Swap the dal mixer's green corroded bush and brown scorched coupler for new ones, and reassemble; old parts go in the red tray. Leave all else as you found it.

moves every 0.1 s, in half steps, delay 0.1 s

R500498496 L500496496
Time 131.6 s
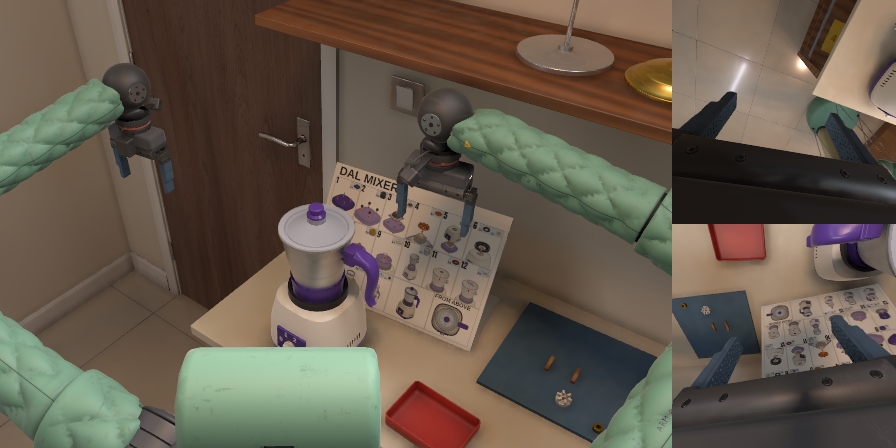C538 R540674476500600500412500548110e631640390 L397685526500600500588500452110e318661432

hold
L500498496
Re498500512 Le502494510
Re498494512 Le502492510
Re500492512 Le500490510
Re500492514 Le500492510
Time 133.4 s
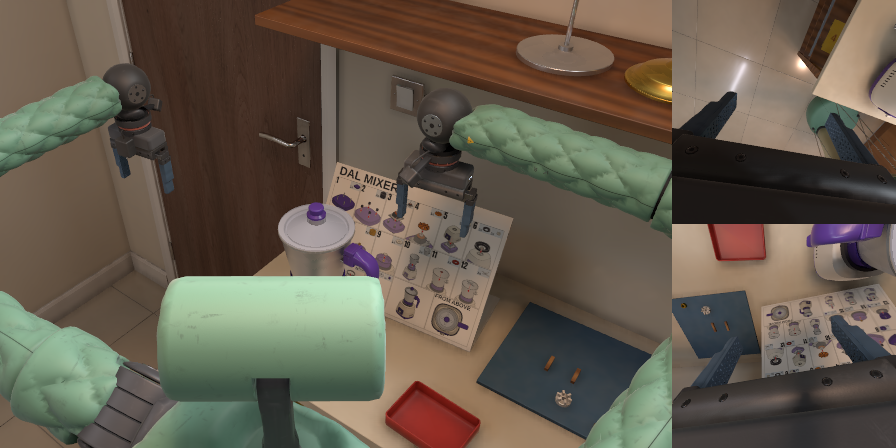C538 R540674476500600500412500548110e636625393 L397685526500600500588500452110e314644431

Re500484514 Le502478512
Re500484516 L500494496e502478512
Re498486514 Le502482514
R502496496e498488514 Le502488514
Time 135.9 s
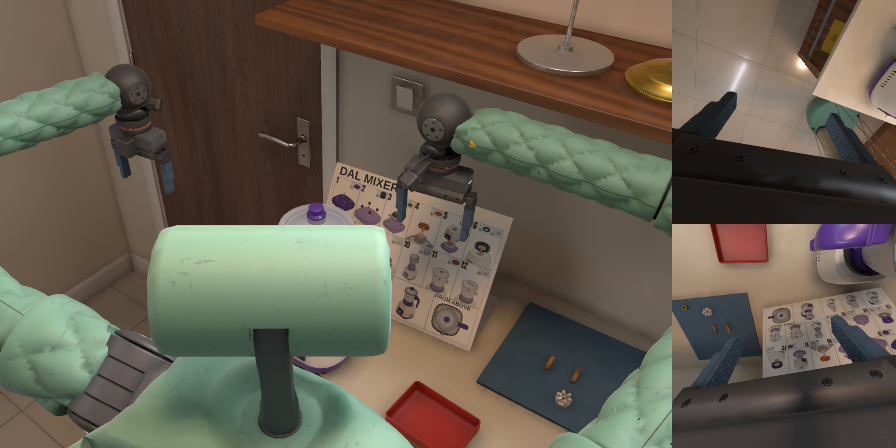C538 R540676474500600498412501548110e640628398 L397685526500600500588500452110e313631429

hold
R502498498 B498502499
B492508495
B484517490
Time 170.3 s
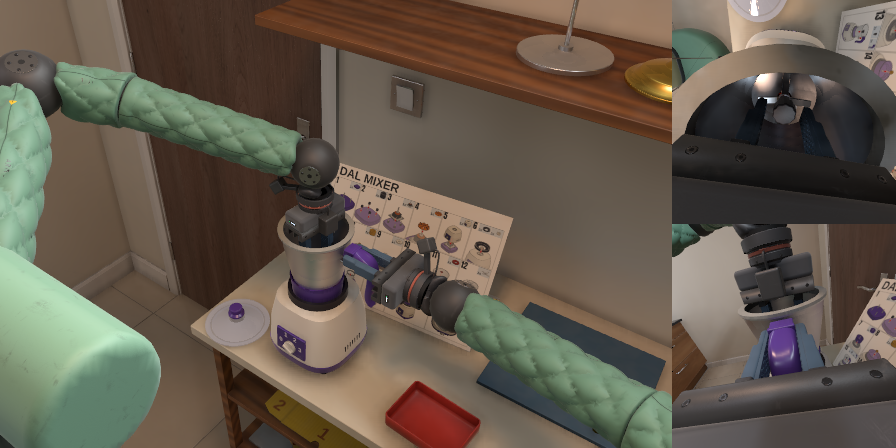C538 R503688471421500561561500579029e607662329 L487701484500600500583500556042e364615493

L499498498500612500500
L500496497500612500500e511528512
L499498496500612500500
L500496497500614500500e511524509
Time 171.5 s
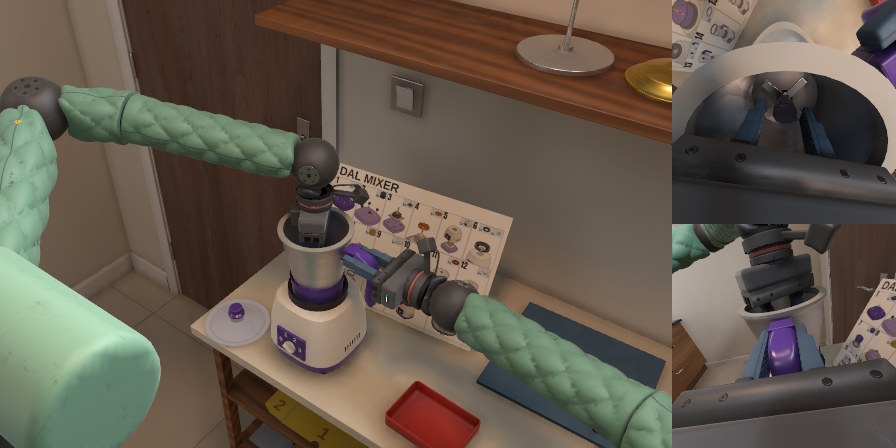C538 R503688471421500561561500579029e607662329 L487702484500600500460500408042e362629497

L499498496500614500500
L499496496500612500500e512518506
L500498497500612500500
L500498497502612499500e512518506
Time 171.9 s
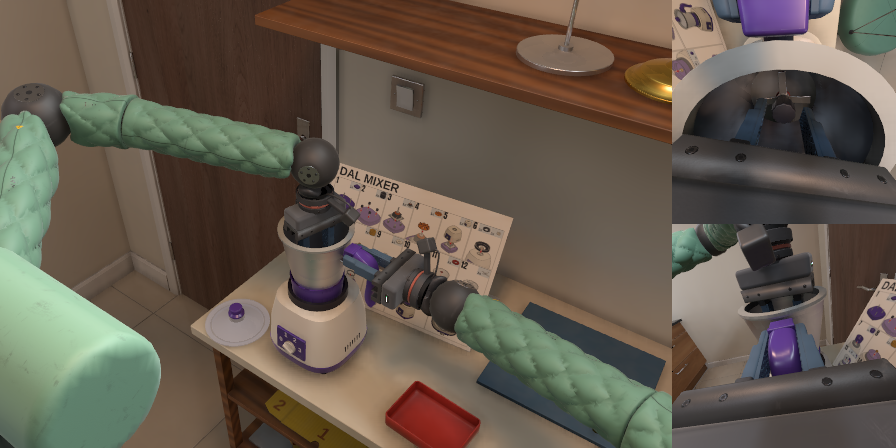C538 R503688471421500561561500579029e607662329 L487702484500600500409500458042e362632498

L500498497500612500500
L500496497500612500500e512516506
L498498497500612500500
L499496496502610499500e511516505
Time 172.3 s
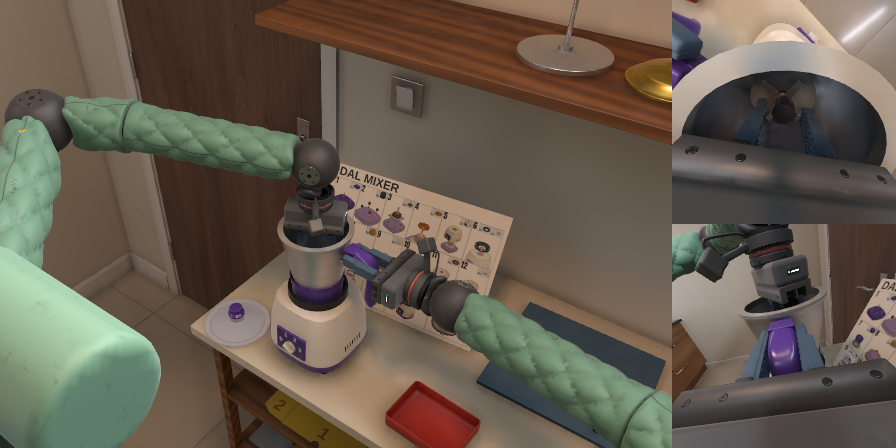C538 R503688471421500561561500579029e607662329 L487702484500600500408500538042e362635499

L500496497500608500500
L500496497500588500500e513514505
L500498497500566500500
L500496497500536500500
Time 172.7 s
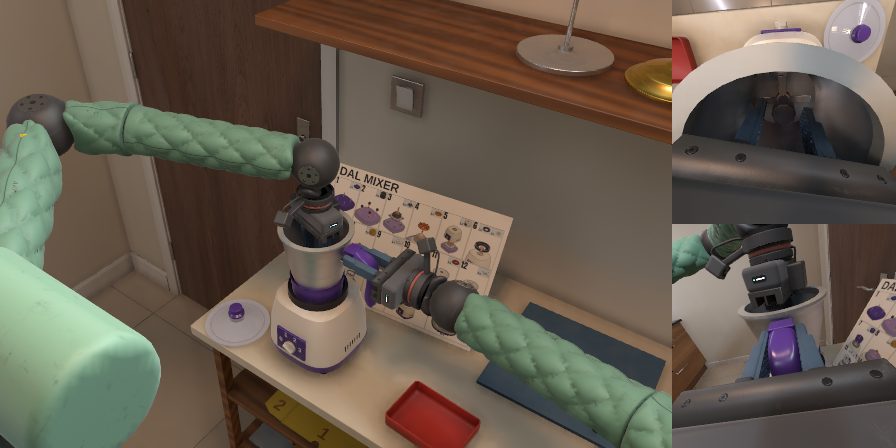C538 R503688471421500561561500579029e607662329 L487702484500600500450500587042e362637499

L498498497500512500500
hold
L500496497500500500460
L500496497500500500460
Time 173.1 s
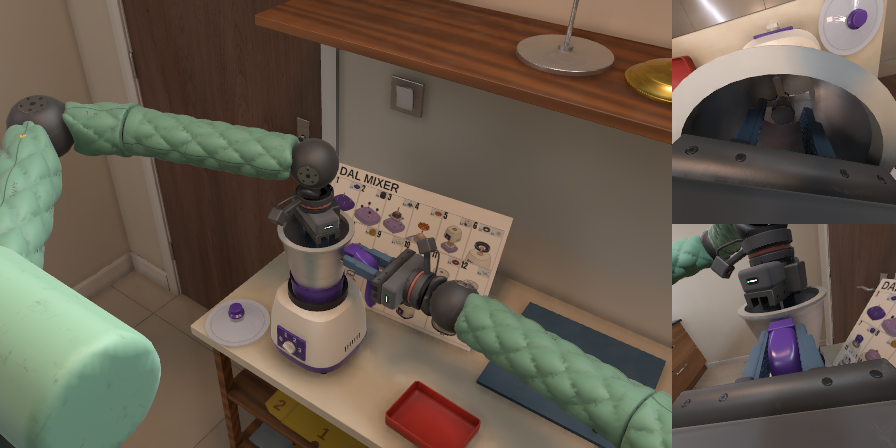C538 R503688471421500561561500579029e607662329 L487702484500600500455500589042e362638499

L500496497500500500460
L500498497500498500474
L500498497500492500500
L499498496500456500500e513496501
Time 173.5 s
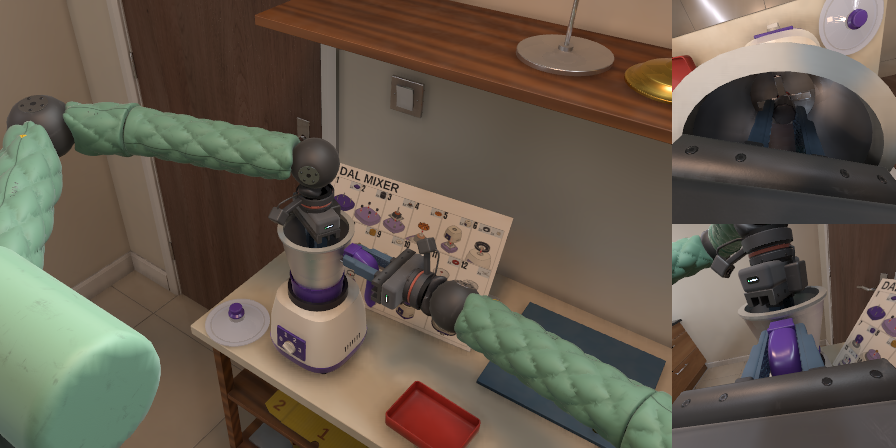C538 R503688471421500561561500579029e607662329 L487702484500600500453500588025e362638499

L499496496500416500500
L500496497500396500500e514490500
L500496497500394500500
L500496497500392500500e513492501
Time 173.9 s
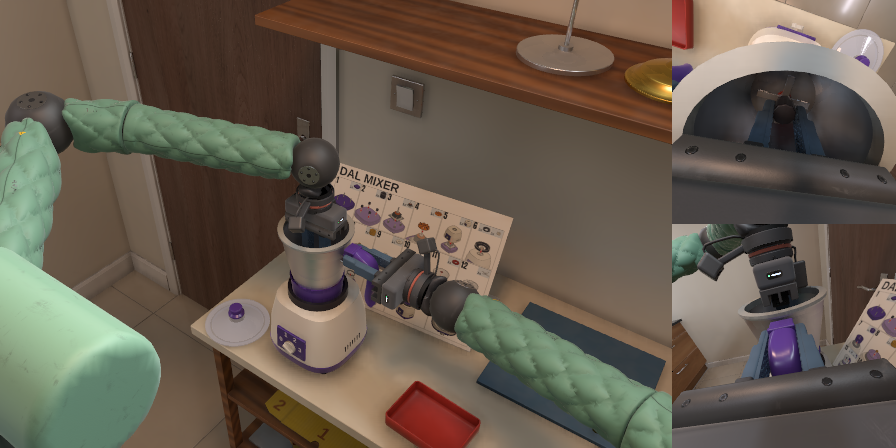C538 R503688471421500561561500579029e607662329 L487701484500600500408500538025e362635499

L498496497500392500500
L498496497500392500500e516488498
L498496497501392502500
L499496496501392502500e514488500
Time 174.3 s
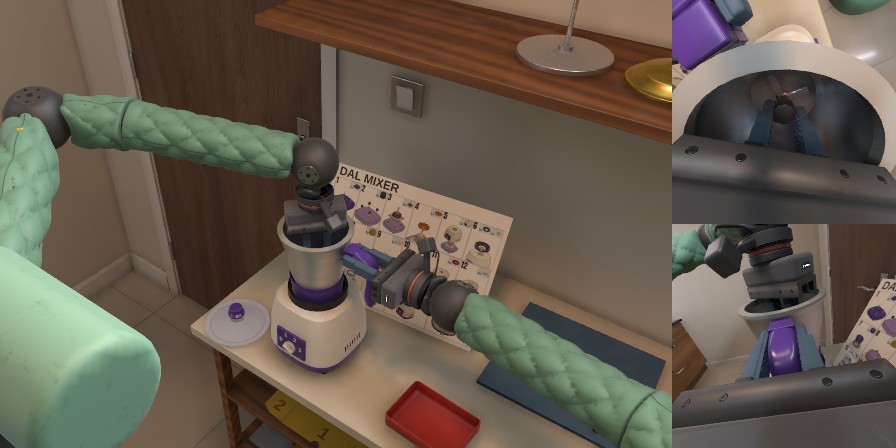C538 R503688471421500561561500579029e607662329 L487701484500600500412500453025e362632498

L500496497500390500500
L500496497500392500500e519488499
L500496497501392502500
L500496497501392502500e514486500
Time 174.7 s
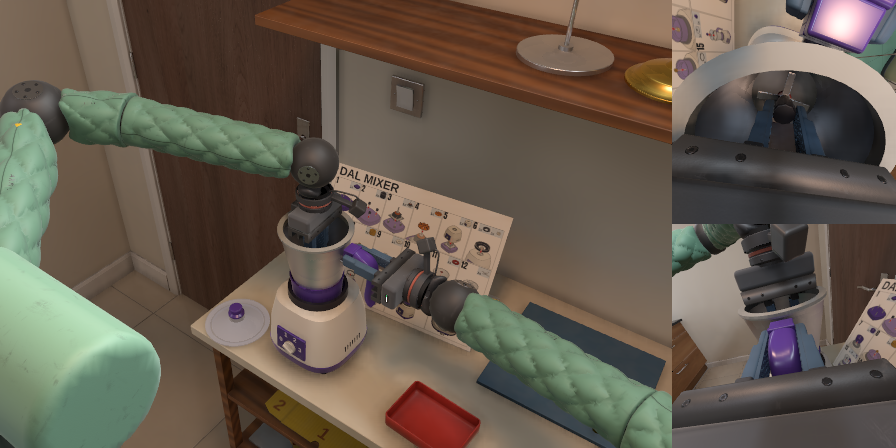C538 R503688471421500561561500579029e607662329 L487701484500600500462500407025e362629497

L499496496500390500500
L499496496500392500500e516486498
L499496496500392500500
L499496496500392500500e518484497
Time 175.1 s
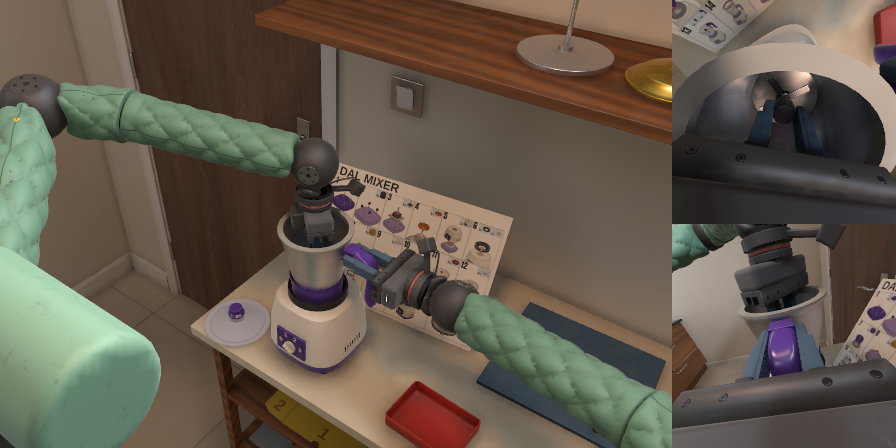C538 R503688471421500561561500579029e607662329 L487701484500600500540500409025e362625496

L500496497500394500500
L500496497500392500500e518484497
L500496497500390500500
L498496497500390500500e519482496
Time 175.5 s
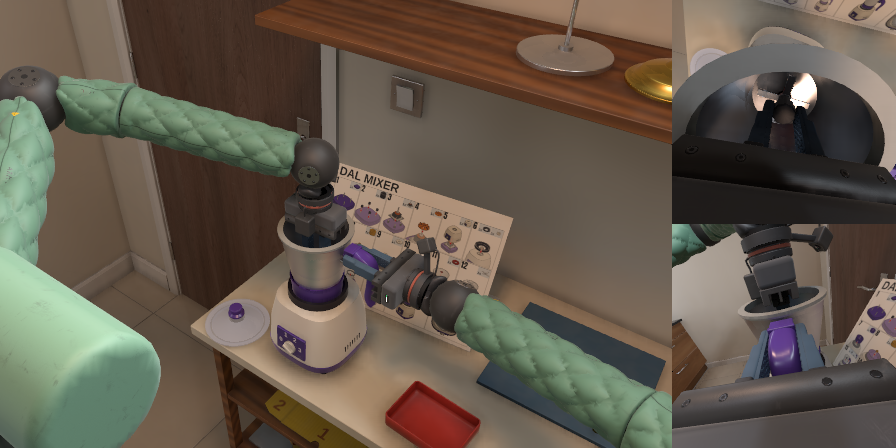C538 R503688471421500561561500579029e607662329 L487701484500600500593500464025e363621495

L498496497500392500500
L500496497500392500500e519482496
L500496497500392500500
L500496497500392500500e519480496
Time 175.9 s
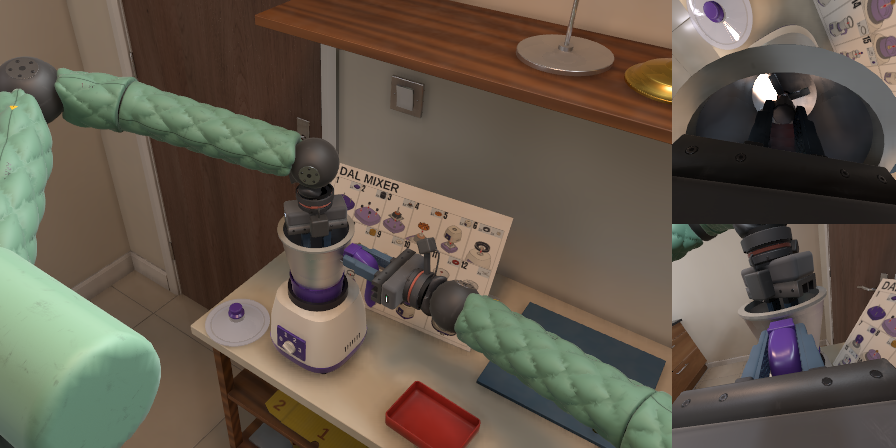C538 R503688471421500561561500579029e607662329 L487701484500600500591500540025e364617493

L499496496500398500500
L499496496500436500500
L498496497500476500500
hold
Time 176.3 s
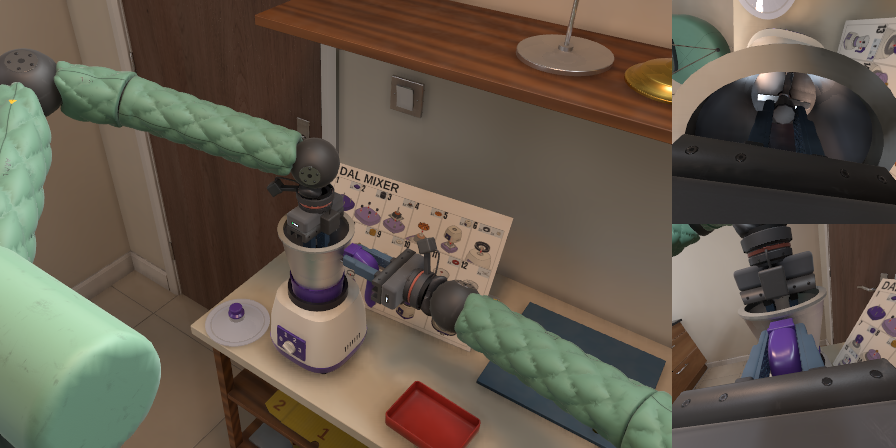C538 R503688471421500561561500579029e607662329 L487701484500600500561500579025e364614492

hold
L500496497500500500517
hold
hold
hold
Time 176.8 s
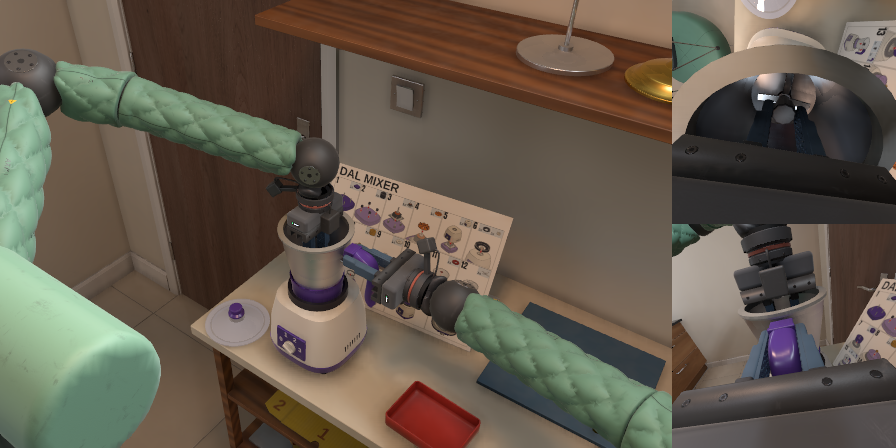C538 R503688471421500561561500579029e607662329 L487701484500600500561500579042e364614492

L499498498500508500500
L499498498500546500500e513510505
L499498496500588500500
L499496496500608500500e511528512
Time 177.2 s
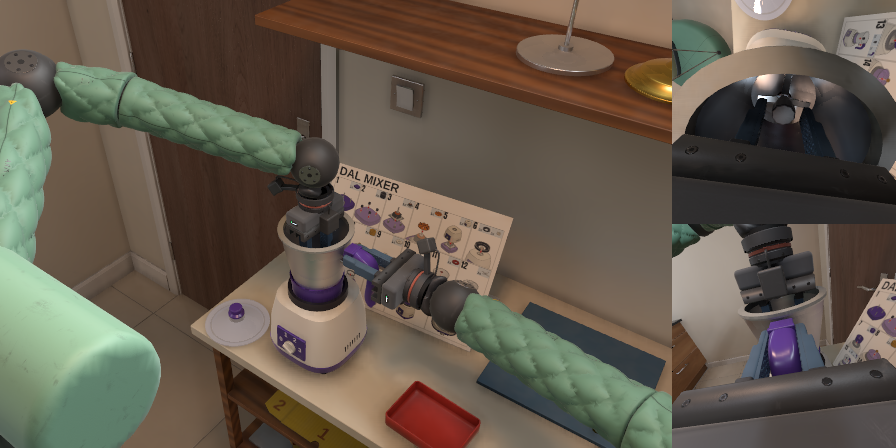C538 R503688471421500561561500579029e607662329 L487701484500600500577500564042e364615493

L499498498500612500500
L500496497500612500500e511528512
L499498496500612500500
L500496497500612500500e510524510
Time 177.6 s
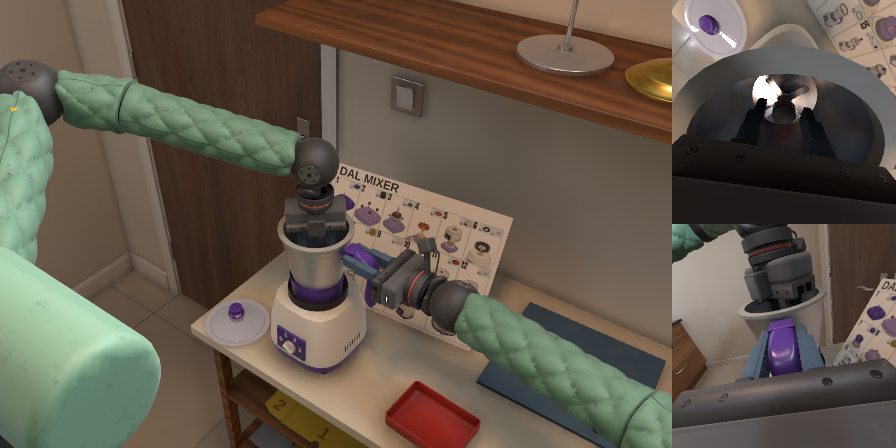C538 R503688471421500561561500579029e607662329 L487701484500600500597500476042e363621495

L499498498500610500500
L500496497500612500500e511524509
L499498496500612500500
L500496497500612500500e511522509
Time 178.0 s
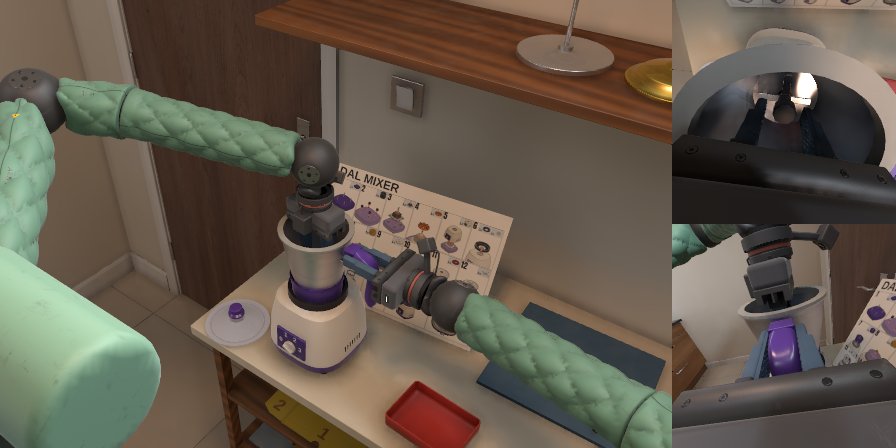C538 R503688471421500561561500579029e607662329 L487701484500600500557500418042e363625496

L499496498500612500500
L500496497500612500500e513520508
L499498496500614500500
L501496494502610499500e512520506
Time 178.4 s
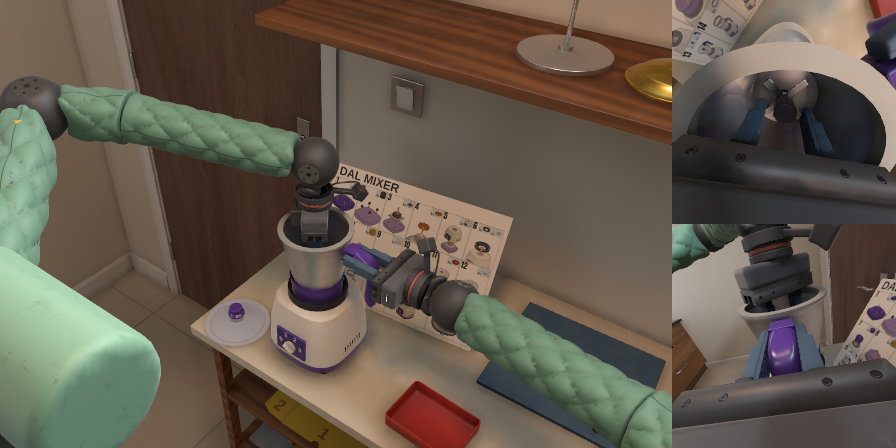C538 R503688471421500561561500579029e607662329 L487701484500600500479500402042e362629497

L499498496500612500500
L500496497500612500500e512516506
L499498498500612500500
L500498497502614499500e512518506
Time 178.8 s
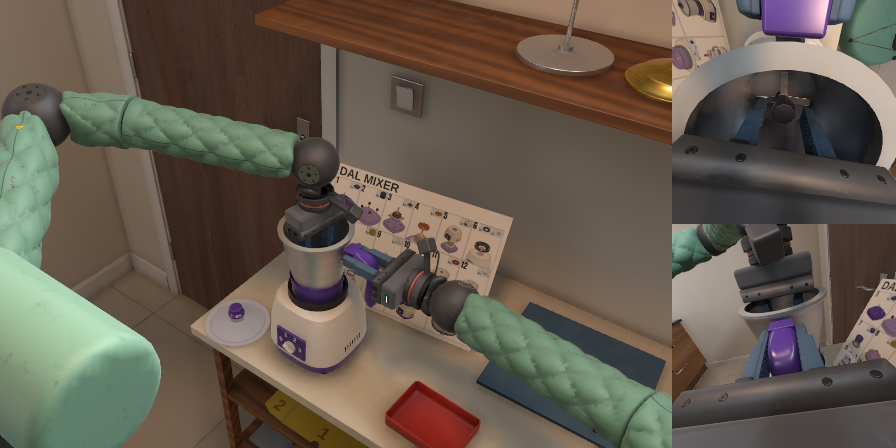C538 R503688471421500561561500579029e607662329 L487701484500600500409500457042e362632498

L500498497500614500500
L500496497500614500500e512518506
L498498497500614500500
L500496497500612500500e509516506
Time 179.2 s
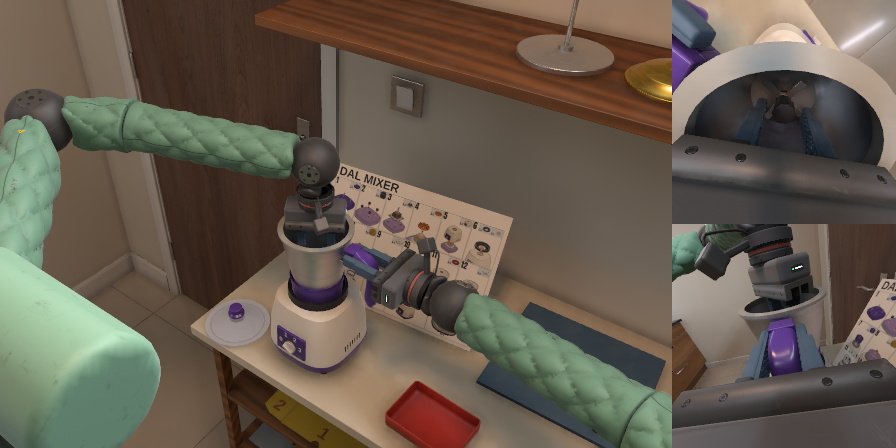C538 R503688471421500561561500579029e607662329 L487701484500600500404500529042e362635499

L500496497500606500500
L500496497500588500500e511512505
L499498496500564500500
L499496496500536500500
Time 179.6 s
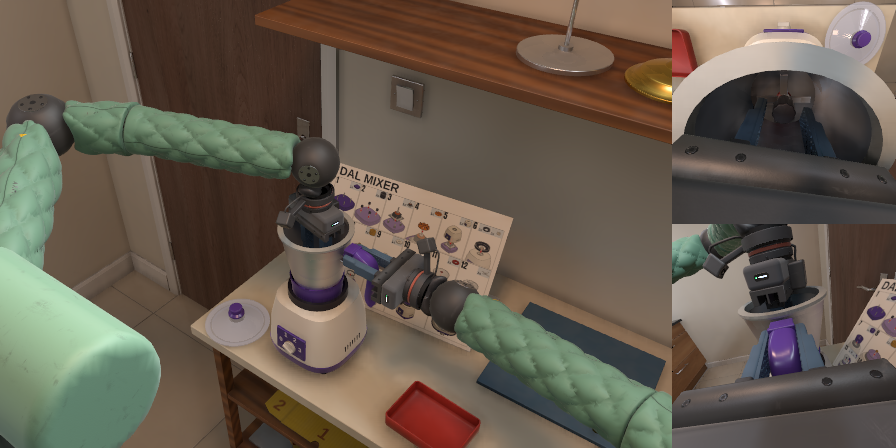C538 R503688471421500561561500579029e607662329 L487701484500600500446500584042e362637499

hold
hold
L500498497502498499460
L500498497502500499460
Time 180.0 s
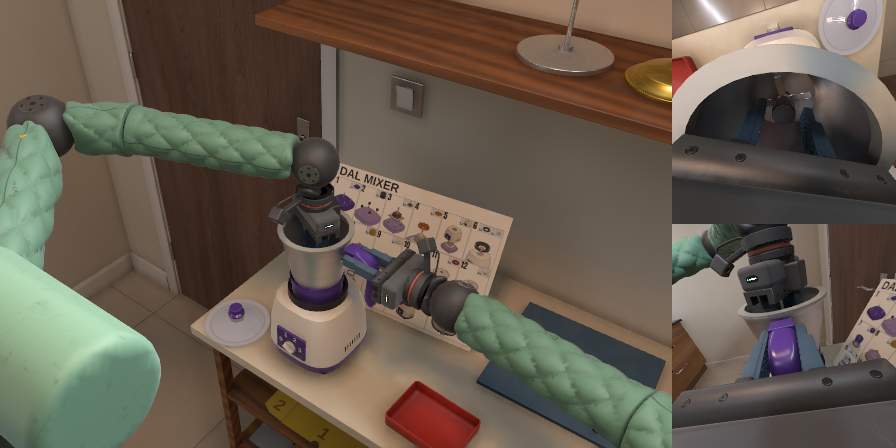C538 R503688471421500561561500579029e607662329 L487701484500600500455500589042e362638499

L500496497500500500464
hold
L500496497500492500500
L500496497500456500500
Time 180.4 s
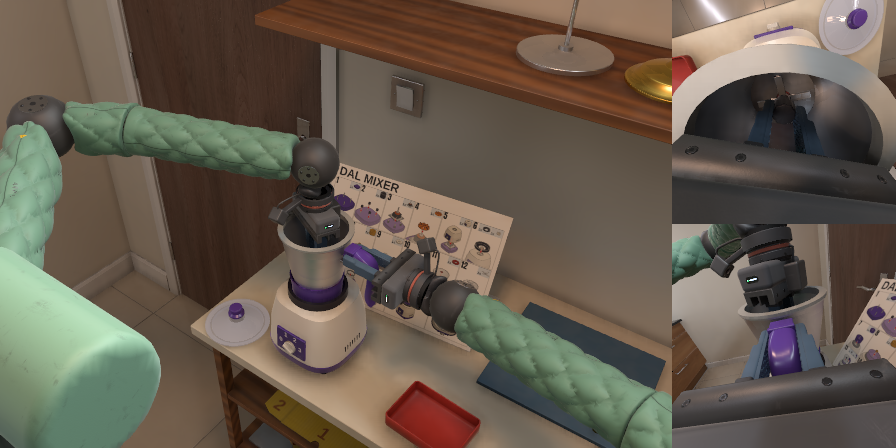C538 R503688471421500561561500579029e607662329 L487701484500600500454500589025e362638499

L499496498500416500500e514490500
L498496497500396500500
L499496496500394500500e514490500
L499496496500390500500
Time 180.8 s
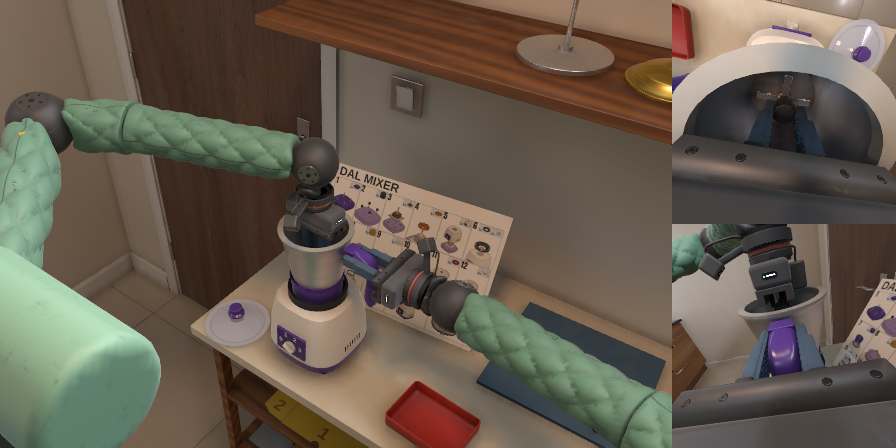C538 R503688471421500561561500579029e607662329 L487701484500600500412500547025e362635499

L500496497500392500500e514488500
L500496497500390500500
L499496496500392500500e514490500
L499496496500392500500
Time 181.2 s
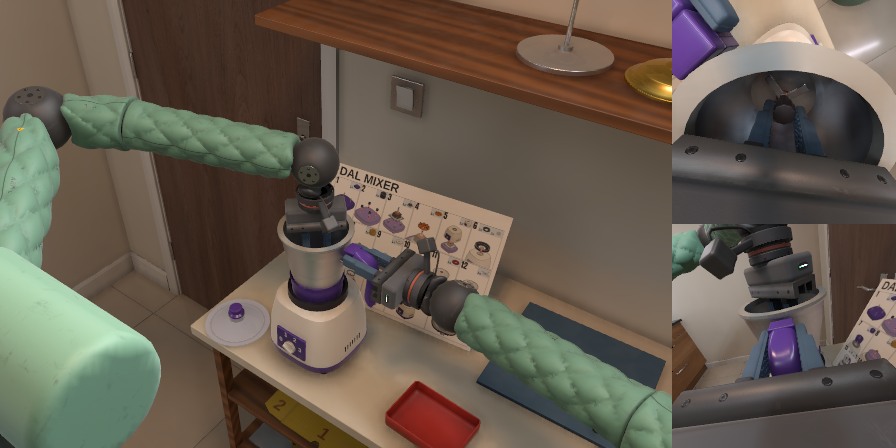C538 R503688471421500561561500579029e607662329 L487701484500600500405500470025e362632498

L500496497500394500500e514490500
L500496497500392500500
L500496497500392500500e514488500
L499496496500392500500
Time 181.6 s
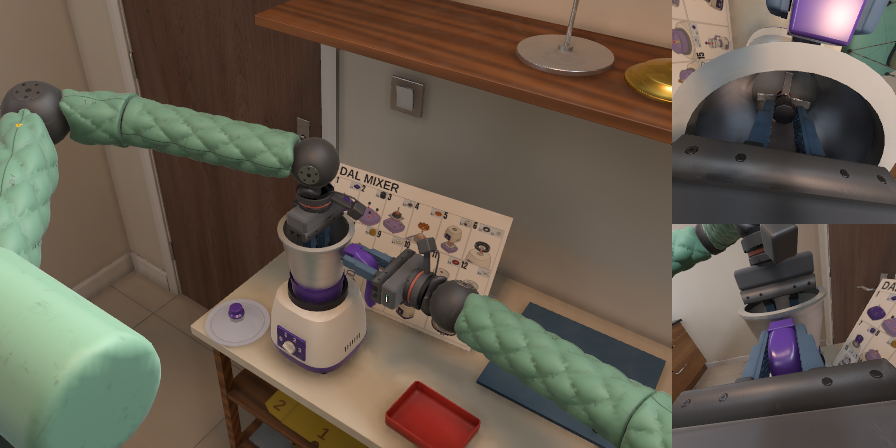C538 R503688471421500561561500579029e607662329 L487701484500600500454500411025e362629497

L499496496500392500500e516486498
L499496496500392500500
L500496497500392500500e516486498
L499496498500392500500
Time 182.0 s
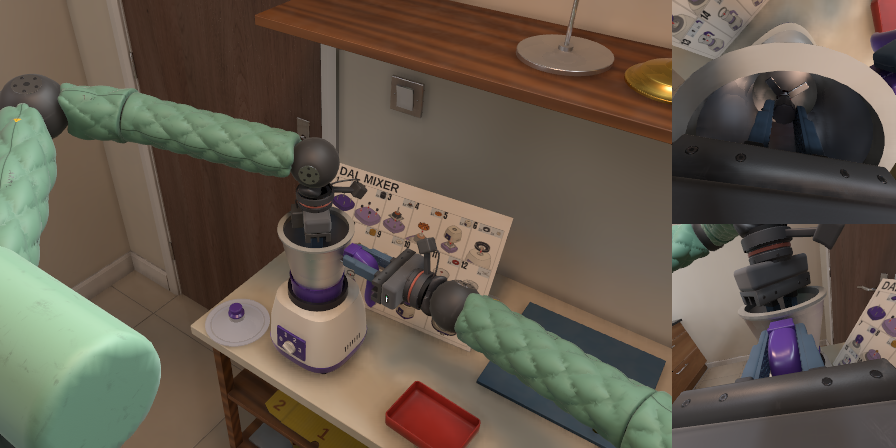C538 R503688471421500561561500579029e607662329 L487701484500600500540500408025e362625496

L499496498500392500500e516488498
L498496497500390500500
L499496496501390502500e519480496
L499496496500392500500
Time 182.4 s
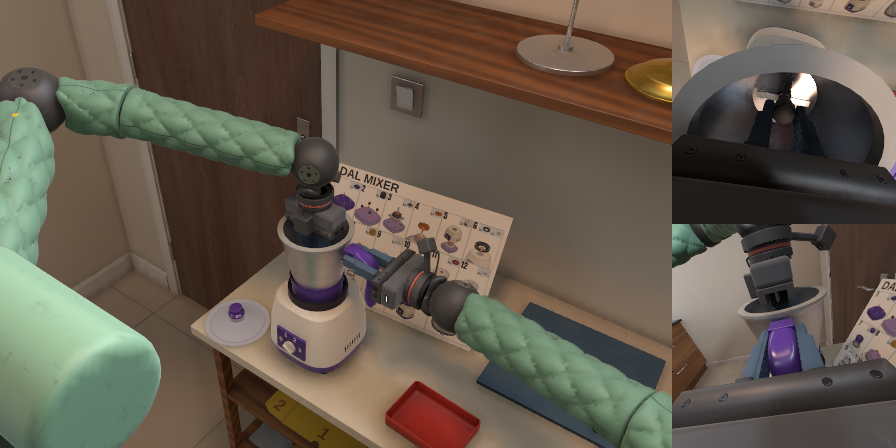C538 R503688471421500561561500579029e607662329 L487701484500600500590500456025e363621495

L500496497500394500500e518482497
L499496498500390500500
L499496498500392500500e521480495
L498496497501392502500
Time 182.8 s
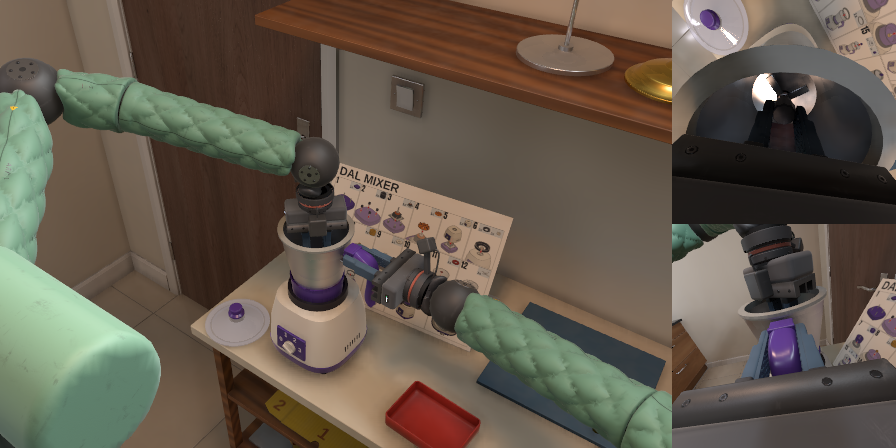C538 R503688471421500561561500579029e607662329 L487701484500600500595500532025e364617493

L499496496501400502500e521480495
L500496497500436500500
L500496497500476500500
hold
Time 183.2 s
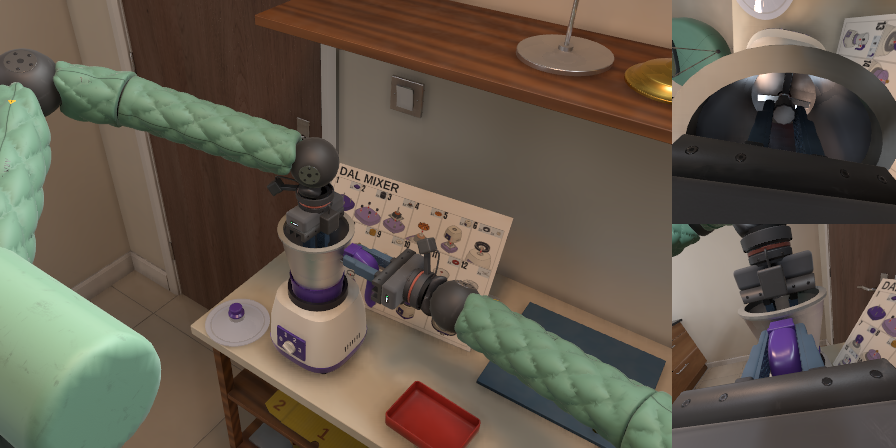C538 R503688471421500561561500579029e607662329 L487701484500600500562500579025e364613492

hold
L498496497500500500517
hold
hold
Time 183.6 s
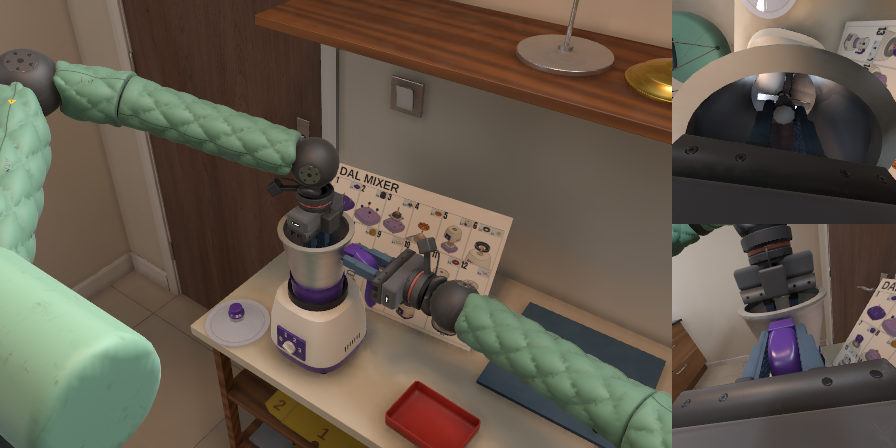C538 R503688471421500561561500579029e607662329 L487701484500600500561500579029e364613492

L500496497
L500496497500508500500
L500496497500546500500
L500498497500588500500e513524511
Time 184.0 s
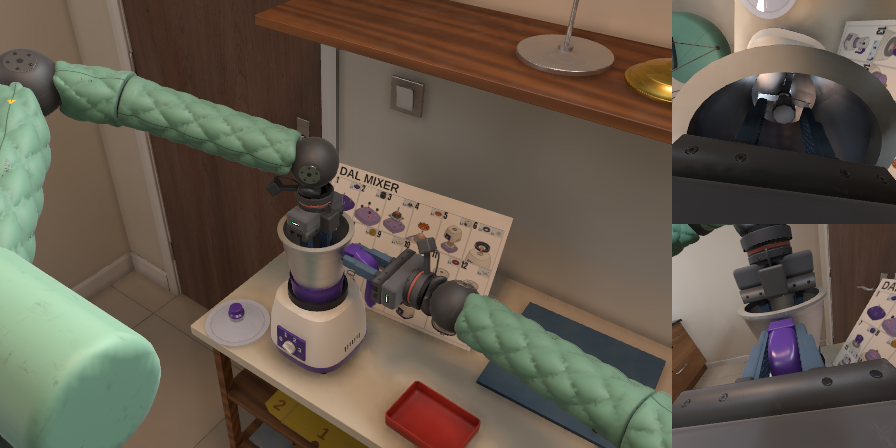C538 R503688471421500561561500579029e607662329 L487701484500600500571500570042e364615493

L499498498500608500500
L499496498500610500500e511526512
L499496496500612500500
L499498496500614500500e513526511
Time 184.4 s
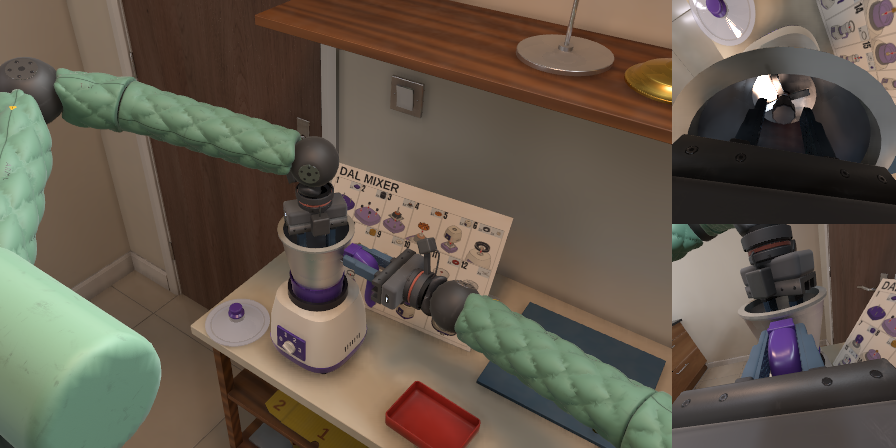C538 R503688471421500561561500579029e607662329 L487701484500600500600500508042e363619494

L500498497500614500500
L500496497500610500500e511524509
L500496497500614500500
L499498496500612500500e511524509
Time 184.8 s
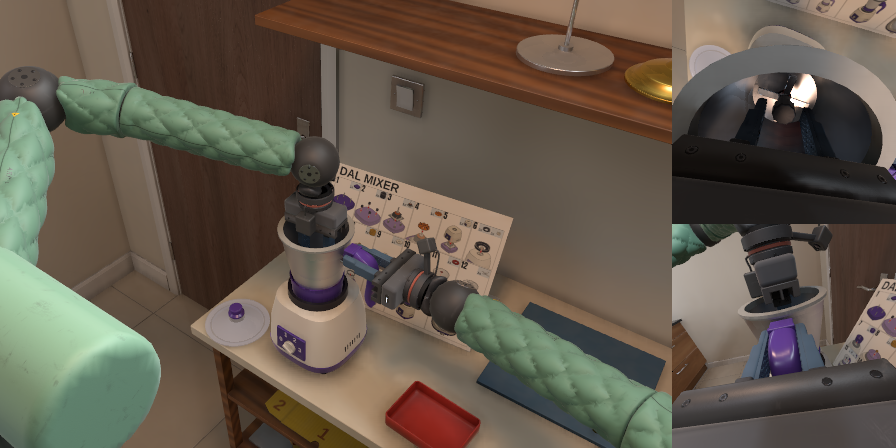C538 R503688471421500561561500579029e607662329 L487701484500600500574500432042e363624496

L499498496500614500500
L499496498502614499500e513522508
L499498498502612499500
L500496497500612500500e513520508
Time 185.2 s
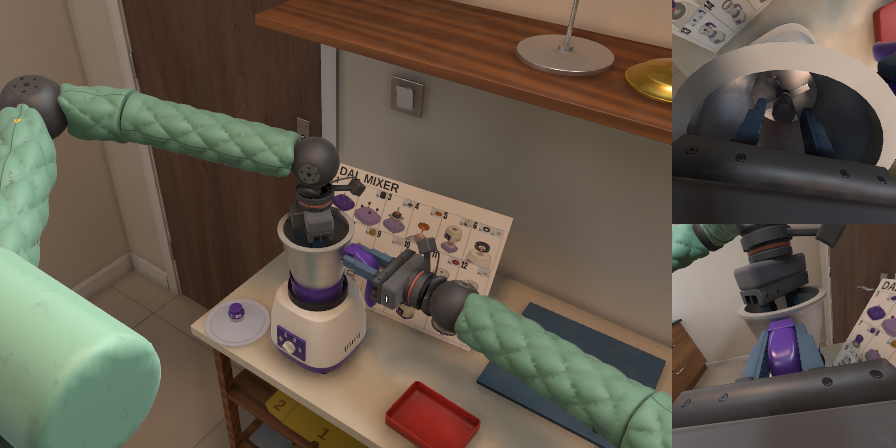C538 R503688471421500561561500579029e607662329 L487701484500600500500500400042e362628497

L499496496500612500500
L500496497500612500500e515518507
L500498497500614500500
L500498497500614500500e515520507
